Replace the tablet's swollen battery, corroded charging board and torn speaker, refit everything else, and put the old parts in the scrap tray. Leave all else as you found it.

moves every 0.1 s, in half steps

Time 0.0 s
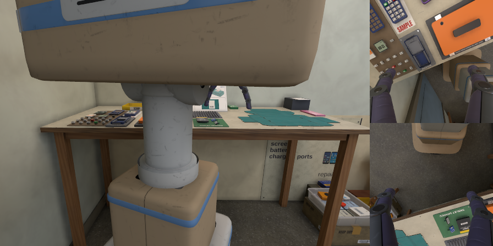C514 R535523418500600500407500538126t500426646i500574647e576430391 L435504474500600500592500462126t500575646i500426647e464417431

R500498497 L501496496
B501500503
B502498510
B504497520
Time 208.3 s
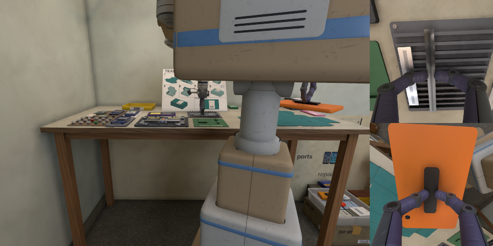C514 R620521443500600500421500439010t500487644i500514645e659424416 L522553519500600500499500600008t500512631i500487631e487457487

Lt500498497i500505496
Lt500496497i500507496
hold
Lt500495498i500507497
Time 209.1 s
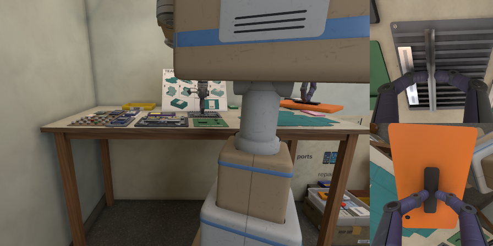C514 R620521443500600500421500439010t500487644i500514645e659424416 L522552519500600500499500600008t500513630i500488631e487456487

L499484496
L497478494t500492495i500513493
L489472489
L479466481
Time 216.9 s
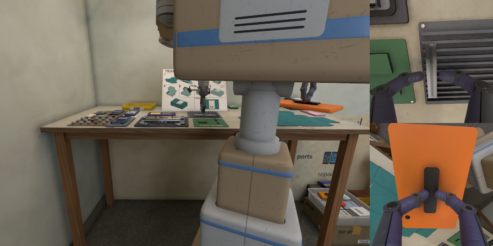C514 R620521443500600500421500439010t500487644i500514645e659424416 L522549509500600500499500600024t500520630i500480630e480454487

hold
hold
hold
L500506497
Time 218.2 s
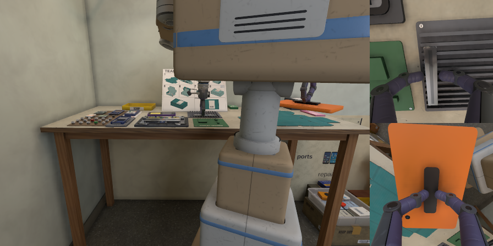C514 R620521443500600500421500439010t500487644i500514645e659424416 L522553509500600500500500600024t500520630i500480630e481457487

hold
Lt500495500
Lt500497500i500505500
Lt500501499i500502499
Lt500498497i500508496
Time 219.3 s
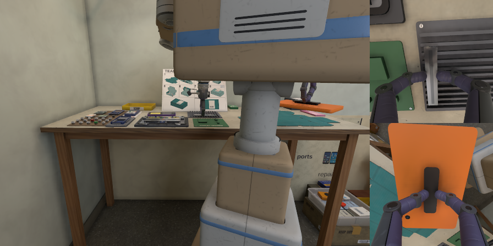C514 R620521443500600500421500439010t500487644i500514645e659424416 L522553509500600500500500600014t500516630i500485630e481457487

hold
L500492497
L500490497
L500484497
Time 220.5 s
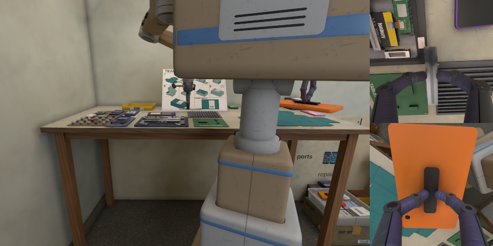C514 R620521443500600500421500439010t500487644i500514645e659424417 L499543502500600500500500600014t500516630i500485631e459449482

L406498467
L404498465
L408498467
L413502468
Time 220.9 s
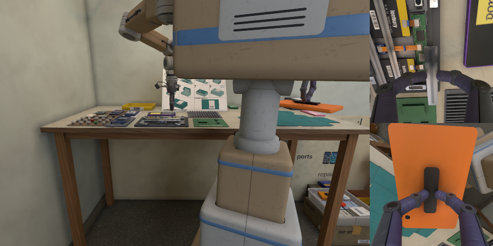C514 R620521443500600500421500439010t500487644i500514645e659424417 L479544495500600500500500600014t500516630i500485631e441449471

L421508471
L442514478
L466516486
L486516491
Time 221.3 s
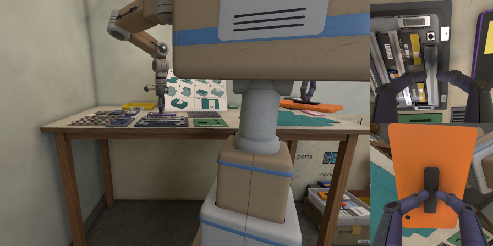C514 R620521443500600500421500439010t500487644i500514645e659424416 L468547491500600500500500600014t500516630i500485631e432450462

L496514496
hold
hold
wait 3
L503498497
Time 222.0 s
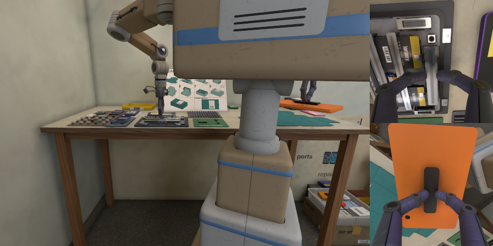C514 R620521443500600500421500439010t500487644i500514645e659424417 L467549491500600500500500600014t500516630i500485631e432451462

hold
L503496497
hold
hold
L500500497
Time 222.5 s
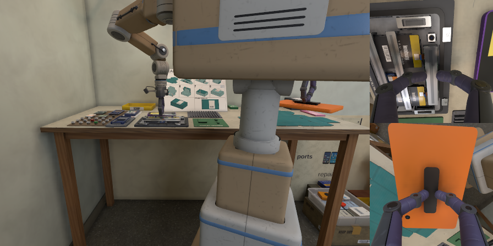C514 R620521443500600500421500439010t500487644i500514645e659424417 L468549491500600500500500600014t500516630i500485631e432451462

L500504497
L500504497
L501504499
L501506499
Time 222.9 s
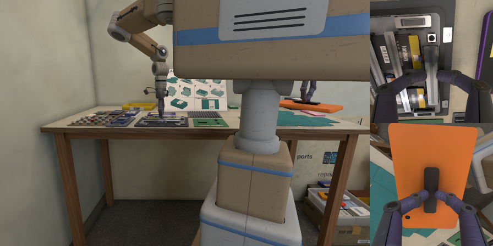C514 R620521443500600500421500439010t500487644i500514645e659424417 L468551491500600500500500600014t500516630i500485631e433451463

L500508497
L500512497
L500518497t500491496i500514492
hold
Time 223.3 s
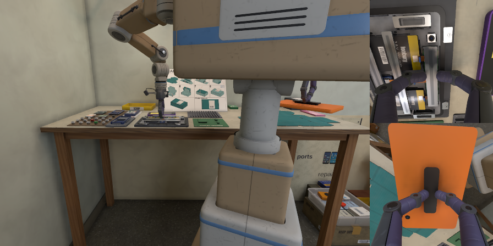C514 R620521443500600500421500439010t500487644i500514645e659424417 L468552491500600500500500600015t500516628i500485629e433452463

hold
hold
L501506496t500496499i500508498
L501498496t500500501i500501500
L501496496t500502500i500498500
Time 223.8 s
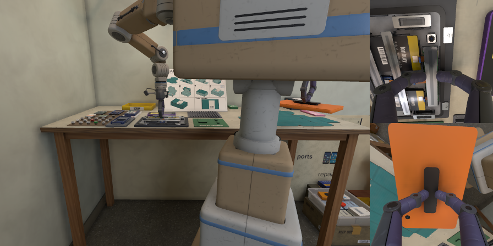C514 R620521443500600500421500439010t500487644i500514645e659424417 L468552491500600500500500600015t500516628i500485629e433452463

L501492496i500498500
L501486496
L503476497t500502501i500499501
L513454499i500498502
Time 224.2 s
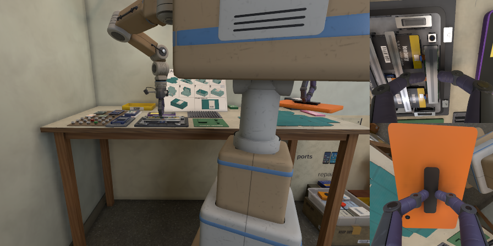C514 R620521443500600500421500439010t500487644i500514645e659424416 L468549491500600500500500600019t500518628i500483629e432451462

L527432499t500502502
L548422498t500501501
Re500502500 L568424498e535468539
L582428498e552454550
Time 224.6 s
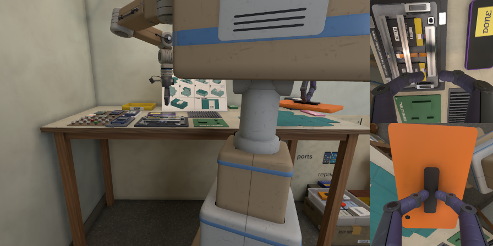C514 R620521443500600500421500439010t500487644i500514645e659424416 L478534491500600501500499600022t500520630i500481630e435446466

L591430498e567442554
L595436497i500499500e579432552
L589446497e577438542
L588452498e579444535
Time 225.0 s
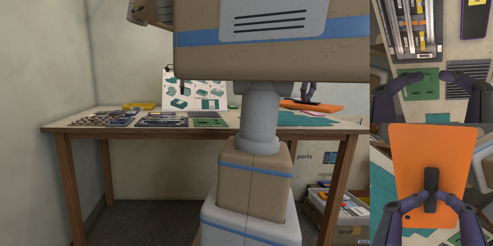C514 R620521443500600500421500439010t500487644i500514645e659424416 L497521491500600501500499600023t500520630i500481630e450433476

L591460498e586450531
L593470498e589466528
L592480497e585480523
L589488497e583490519
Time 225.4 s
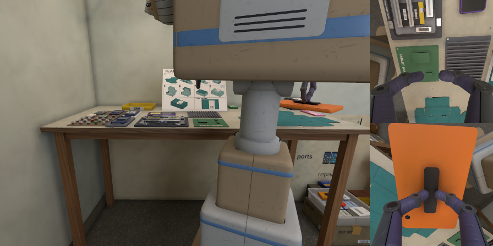C514 R620521443500600500421500439010t500487644i500514645e659424416 L516515491499600500499500600023t500520630i500480630e468424481

L591494498e586496516
L591496498e585500512
L589496497e585502507
L583498497e582504501
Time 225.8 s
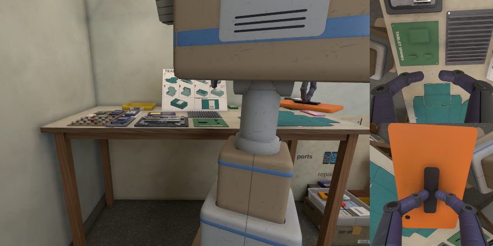C514 R620521443500600500421500439010t500487644i500514645e659424416 L536515491499600500500500600023t500520630i500480630e487424484

L576498498
L554498498
L534498498
L514496497
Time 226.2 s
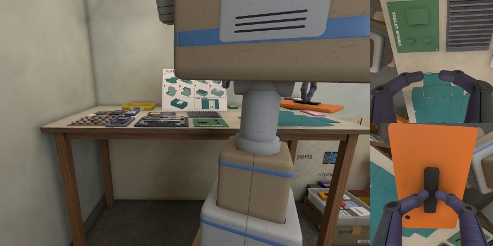C514 R620521443500600500421500439010t500487644i500514645e659424416 L548515491499600500500500600023t500520630i500480630e499424483

hold
L499498499
hold
hold
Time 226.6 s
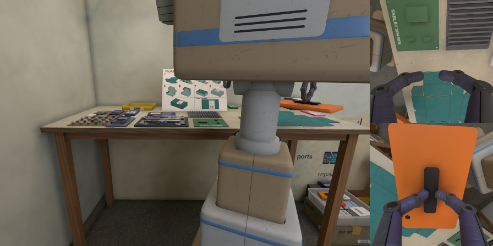C514 R620521443500600500421500439010t500487644i500514645e659424416 L549515491500600500500500600023t500520630i500480630e500424483

B500500504
B500500511
B500501519
B500501528
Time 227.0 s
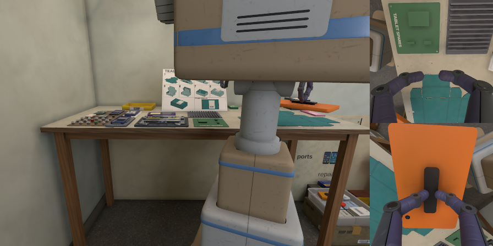C514 R618521446500600500423500436010t500487644i500514645e657424420 L545515491500600500496500600023t500520630i500480630e496424481

B500502535
B500502543
B500502550
B500502557
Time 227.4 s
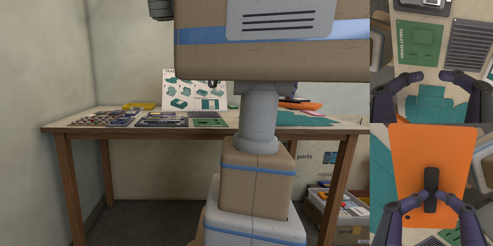C514 R607521455500600500433500426010t500487644i500514645e651424433 L529515490500600500482500598023t500520630i500480630e484424474

B499503561
B499503566
B500503571
B500504576
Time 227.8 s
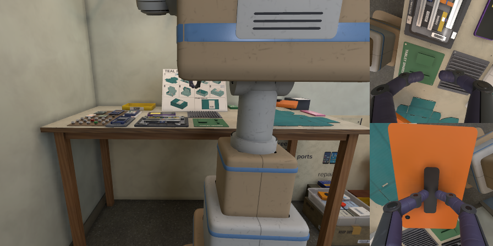C514 R590521465500600500449500414010t500487644i500514645e638424452 L506515483500600500462500593023t500520630i500480630e466424460

B500504580
B500504581
B499504583
B499504584
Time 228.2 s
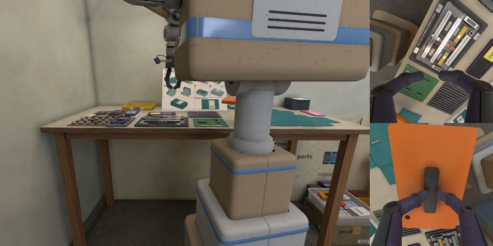C514 R570521472500600500469500405010t500487644i500514645e617424472 L484515472500600500443500582023t500520630i500480630e448424437

B499503585
B500503583
B500504582
B500504577
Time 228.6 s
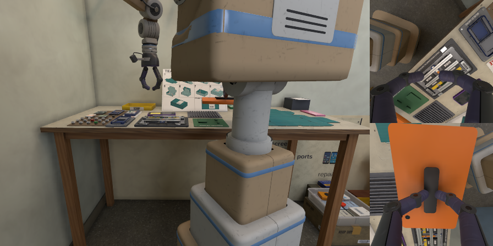C514 R545521475500600500493500400010t500487644i500514645e591424486 L462515453500600500425500566023t500520630i500480630e436424411

B499503575
B499503572
B500503565
B500503562
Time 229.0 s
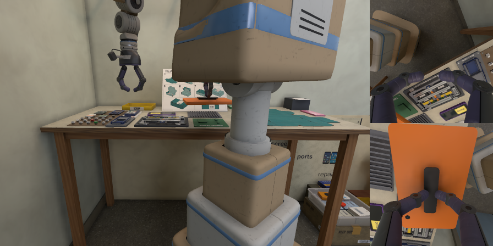C514 R522521471500600500517500401010t500487644i500514645e566424493 L446515431500600500411500546023t500520630i500480630e431424385

B500503554
B500502550
B500502542
B500501534
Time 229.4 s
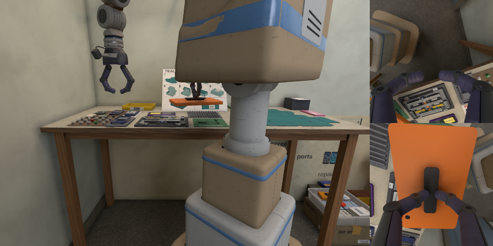C514 R509521467500600500531500405010t500487644i500514645e548424494 L440515416500600500406500533023t500520630i500480630e431424368

B500501526
B499501518
B500501510
hold
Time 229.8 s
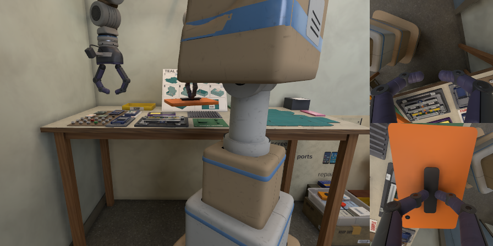C514 R505521465500600500535500406010t500487644i500514645e541424494 L438515411500600500404500529023t500520630i500480630e431424361

hold
hold
hold
hold
hold
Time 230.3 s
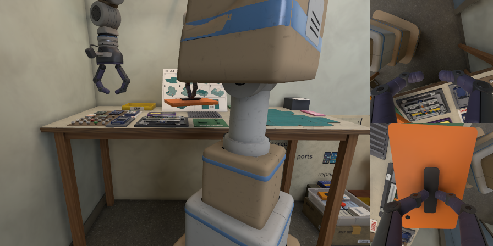C514 R505521465500600500535500406010t500487644i500514645e541424494 L438515411500600500404500529023t500520630i500480630e431424361

R491504503500504500500
R476514510500508500500
R452526519500516500500
R430536526501522501500
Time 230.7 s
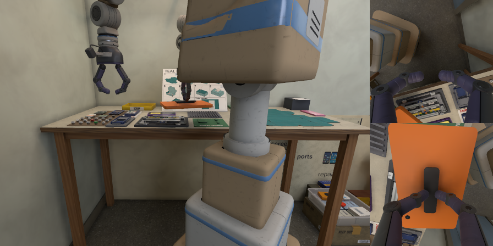C514 R499524467500600500529500404010t500487644i500514645e538427493 L438515411500600500404500529023t500520630i500480630e431424361

R418544533501524501500
R412550536501526501500
R416546535501524501500
R422542532501524501500
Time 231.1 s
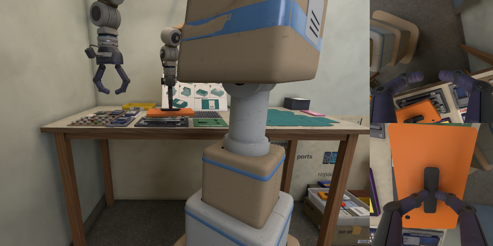C514 R481535475501600500511499401010t500487644i500514645e527438485 L438515411500600500404500529023t500520630i500480630e431424361

R442530523503518503500
R467518512501512504500
R486514506
R499514501501502501500
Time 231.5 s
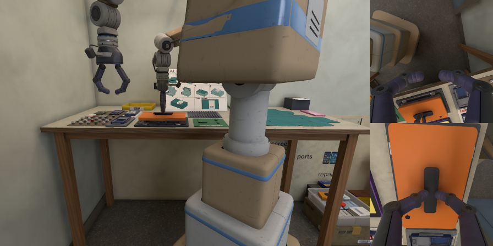C514 R472541478500600500501500400010t500487644i500514645e521445478 L438515411500600500404500529023t500520630i500480630e431424361

R503508500
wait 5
R504496499
hold
hold
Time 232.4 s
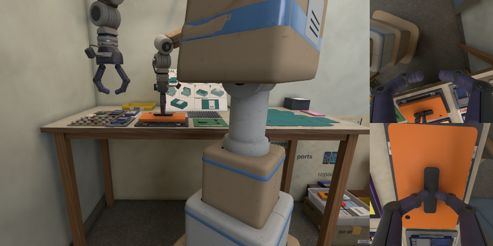C514 R472542478500600500501500400010t500487644i500514645e521446477 L438515411500600500404500529023t500520630i500480630e431424361

R504500499
R504504499
R504506499
R504504499
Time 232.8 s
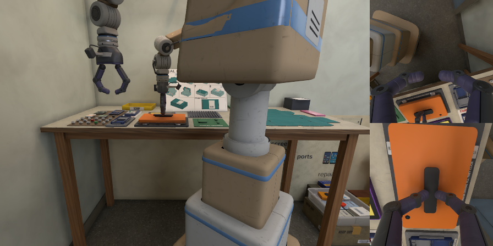C514 R472543478500600500501500400010t500487644i500514645e521447477 L438515411500600500404500529023t500520630i500480630e431424361

R504506499
R504508499
R504512499
R504518499
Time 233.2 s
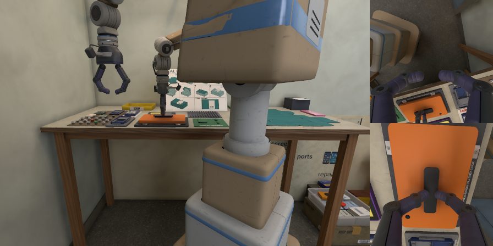C514 R472544479500600500501500400010t500487644i500514645e521448477 L438515411500600500404500529023t500520630i500480630e431424361

hold
hold
R504508499
R504498499
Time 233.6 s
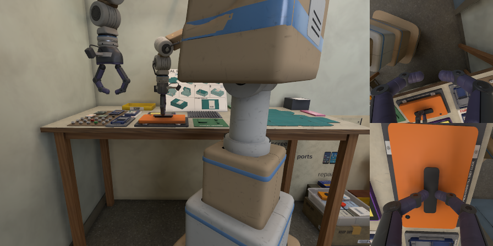C514 R472544479500600500501500400010t500487644i500514645e520448476 L438515411500600500404500529023t500520630i500480630e431425361

R504494499
R504490499
R504486499
R504486499
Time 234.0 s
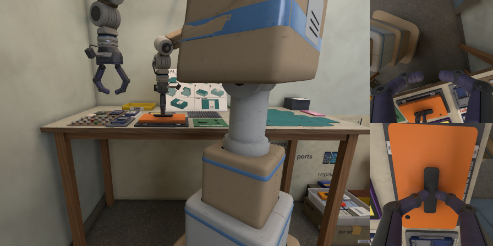C514 R472543479500600500501500400010t500487644i500514645e521447477 L438515411500600500404500529023t500520630i500480630e431424361

hold
hold
hold
R500502500
R499506501
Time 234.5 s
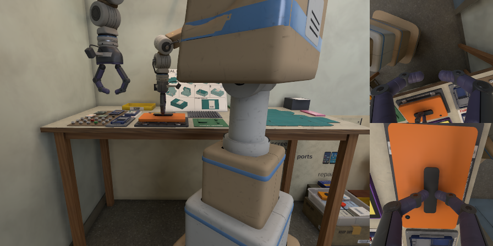C514 R471543479500600500501500400010t500487644i500514645e521447477 L438515411500600500404500529023t500520630i500480630e431424361

R501506501
R503506500
R504506499
R504508499
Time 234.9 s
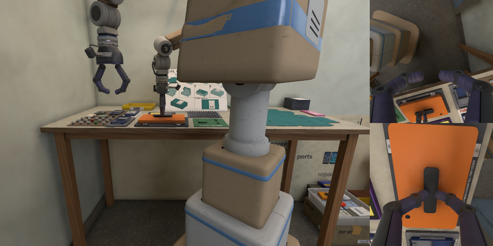C514 R471544479500600500501500400010t500487644i500514645e520448476 L438515411500600500404500529023t500520630i500480630e431424361

R504512499
R504518499
R504524499
R504530499
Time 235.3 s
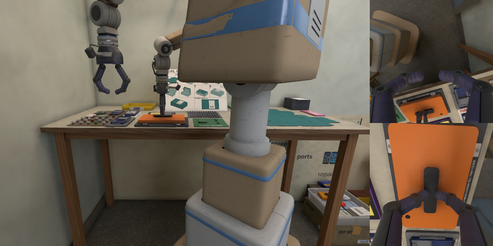C514 R471544479500600500501500400010t500487644i500514644e520448476 L438515410500600500404500529023t500520630i500480630e431424361

R504532499
hold
hold
R507520499
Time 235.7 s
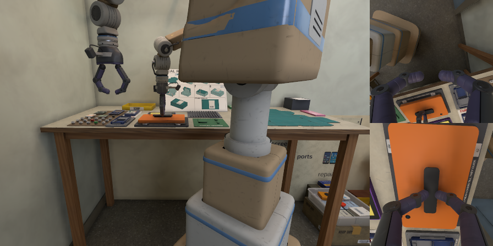C514 R471544479500600501501501400010t500487643i500514644e520449475 L438515410500600500404500529023t500520630i500480630e431425362

R507510499
R507504499
R507502499
R506498497
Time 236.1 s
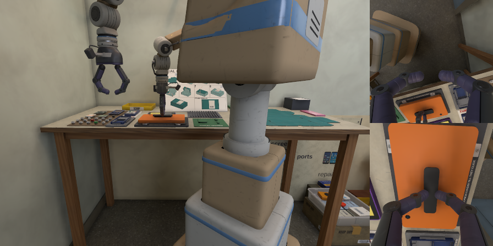C514 R471544479500600500501500400010t500487643i500514644e520448476 L438515411500600500404500529023t500520630i500480630e431425361

R506494497
hold
hold
hold
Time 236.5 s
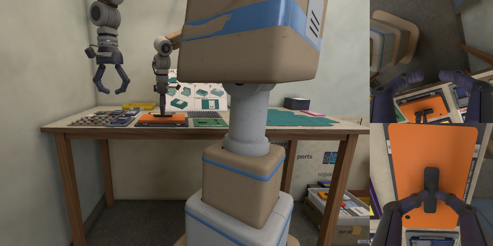C514 R471544479500600500501500400010t500487644i500514645e520448477 L438515411500600500404500529023t500520630i500480630e431424361

R507500499
R509504497499500499500
R507504499
R506506497
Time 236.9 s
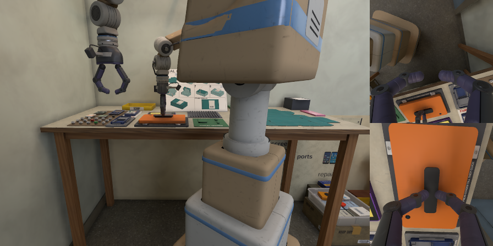C514 R472544479500600500501500400010t500488643i500514645e521448477 L438515411500600500404500529023t500520630i500480630e431424361

R506510497
R506516497
R506526497
R506532497
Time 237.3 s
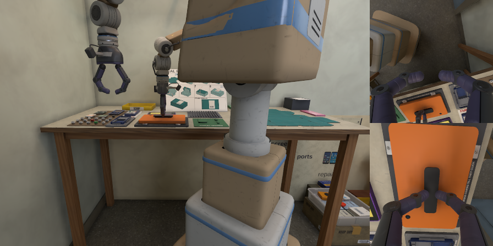C514 R472544479500600500501500400010t500488643i500514645e520448476 L438515410500600500404500529023t500520630i500480630e431424361

R507532499
hold
hold
hold
R506522497t500534476
